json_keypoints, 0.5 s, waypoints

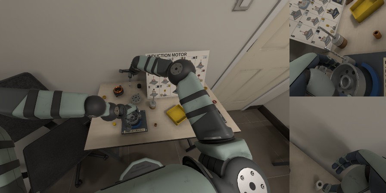R 706 -72 81, 5 25 -97, 98 -18 1, 32, tips 13 17 104, 20 62 105, 5 61 105, -8 34 56. L 395 -26 68, 0 1 -100, -65 76 1, 68, tips 12 2 105, 20 -78 106, 5 -79 105, -9 -36 47. Base. Head -16 51. Camera 129 -22 562, 61 -18 -78, -28 -96 0
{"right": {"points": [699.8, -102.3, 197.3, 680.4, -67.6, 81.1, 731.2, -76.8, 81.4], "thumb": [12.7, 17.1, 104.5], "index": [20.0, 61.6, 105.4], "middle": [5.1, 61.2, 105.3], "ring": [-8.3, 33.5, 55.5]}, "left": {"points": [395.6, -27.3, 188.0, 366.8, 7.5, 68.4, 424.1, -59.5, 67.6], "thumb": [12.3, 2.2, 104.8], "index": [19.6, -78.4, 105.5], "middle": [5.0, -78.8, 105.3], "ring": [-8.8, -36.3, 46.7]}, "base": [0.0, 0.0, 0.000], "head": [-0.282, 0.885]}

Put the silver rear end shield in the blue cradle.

{"right": {"points": [699.5, -102.1, 197.6, 680.3, -67.5, 81.4, 730.9, -76.6, 81.7], "thumb": [12.8, 16.7, 104.5], "index": [20.5, 61.9, 105.5], "middle": [5.1, 61.4, 105.3], "ring": [-9.1, 33.5, 55.6]}, "left": {"points": [392.4, -33.1, 175.1, 368.3, -4.0, 55.4, 416.1, -59.7, 54.8], "thumb": [12.6, -13.9, 105.8], "index": [19.3, -70.0, 106.3], "middle": [5.1, -70.9, 105.2], "ring": [-8.8, -35.8, 47.0]}, "base": [0.2, 0.5, 0.000]}
